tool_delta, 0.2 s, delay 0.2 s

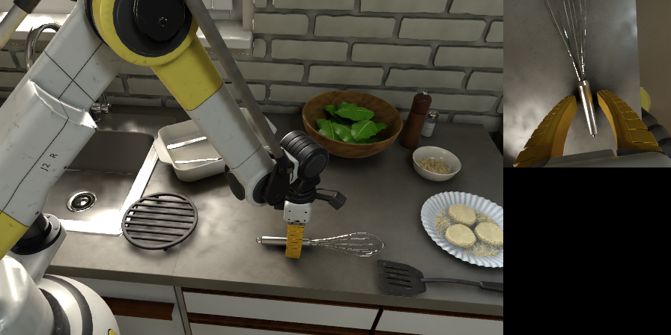R 93 702 545, 0 100 0, -10 0 -99, 40. Camera 1620, 0 65 76, 100 0 0

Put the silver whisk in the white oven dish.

R500500500500500500473
